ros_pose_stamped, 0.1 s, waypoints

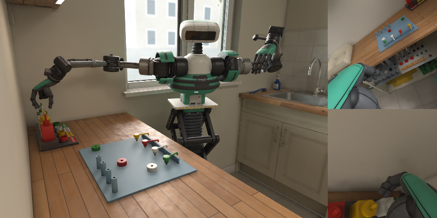R 168 -827 179, 0 -2 -100, -27 -96 2, 45, tips 15 17 124, 24 76 125, 7 77 126, -10 40 66, -22 40 59. L 298 235 337, 0 0 -100, -46 89 0, 96, tips 15 12 123, 21 -106 124, 4 -106 125, -13 -107 122, -28 -104 102. Base. Camera 1295 -510 438, -94 23 -26, 23 97 0
right_pose: {position: {x: 0.1684, y: -0.8269, z: 0.1789}, orientation: {x: 0.991, y: -0.135, z: 0.001, w: 0.008}}
right_gripper: {position: 0.0447}
right_thumb: {thumb_x: 0.0145, thumb_y: 0.0169, thumb_z: 0.1243}
right_index: {index_x: 0.0236, index_y: 0.0764, index_z: 0.1251}
right_middle: {middle_x: 0.0066, middle_y: 0.0768, middle_z: 0.1257}
right_ring: {ring_x: -0.0097, ring_y: 0.0400, ring_z: 0.0656}
right_little: {little_x: -0.0217, little_y: 0.0396, little_z: 0.0589}
left_pose: {position: {x: 0.2985, y: 0.2354, z: 0.3373}, orientation: {x: 0.238, y: -0.971, z: 0.000, w: 0.001}}
left_gripper: {position: 0.0960}
left_thumb: {thumb_x: 0.0151, thumb_y: 0.0120, thumb_z: 0.1231}
left_index: {index_x: 0.0211, index_y: -0.1057, index_z: 0.1242}
left_middle: {middle_x: 0.0040, middle_y: -0.1062, middle_z: 0.1253}
left_ring: {ring_x: -0.0125, ring_y: -0.1069, ring_z: 0.1215}
left_little: {little_x: -0.0281, little_y: -0.1044, little_z: 0.1022}
base: {forward: 0.0000, left: 0.0000, turn_left: 0.000}

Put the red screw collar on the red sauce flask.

right_pose: {position: {x: 0.1959, y: -0.7753, z: 0.1943}, orientation: {x: 0.997, y: -0.072, z: 0.000, w: 0.005}}
right_gripper: {position: 0.0487}
right_thumb: {thumb_x: 0.0146, thumb_y: 0.0148, thumb_z: 0.1243}
right_index: {index_x: 0.0236, index_y: 0.0783, index_z: 0.1251}
right_middle: {middle_x: 0.0066, middle_y: 0.0787, middle_z: 0.1256}
right_ring: {ring_x: -0.0097, ring_y: 0.0400, ring_z: 0.0642}
right_little: {little_x: -0.0214, little_y: 0.0396, little_z: 0.0584}
left_pose: {position: {x: 0.2986, y: 0.2359, z: 0.3376}, orientation: {x: 0.242, y: -0.970, z: 0.000, w: -0.001}}
base: {forward: 0.0001, left: 0.0003, turn_left: 0.000}
